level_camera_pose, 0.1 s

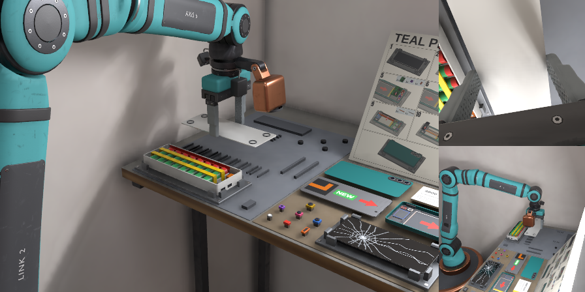R 8 456 1113, 0 100 1, 65 0 76, 77. Camera 1337, -1 41 91, 100 2 0
R502614528500600501565500576077

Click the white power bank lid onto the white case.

R491614515500600500565500576068
